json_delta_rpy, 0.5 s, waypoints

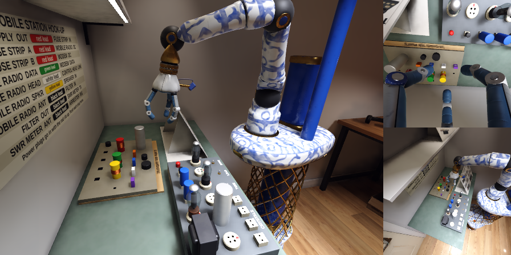R 536 -36 261, 15 -2 -99, 64 76 8, 56, tips 0 -36 146, 31 18 146, -31 18 146. Base. Camera 756 566 497, -45 -80 -40, -88 48 3

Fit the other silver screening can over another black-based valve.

{"arm": {"position": {"x": 28.0, "y": -194.2, "z": -47.2}, "rotation": {"roll": 0.3, "pitch": 6.9, "yaw": -3.7}, "thumb": {"thumb_x": 0.0, "thumb_y": 0.8, "thumb_z": 0.0}, "index": {"index_x": -0.1, "index_y": -0.1, "index_z": -0.1}, "middle": {"middle_x": 0.4, "middle_y": -0.1, "middle_z": 0.0}}, "base": {"forward": 0.0, "left": -0.2, "turn_left": 0.0}}
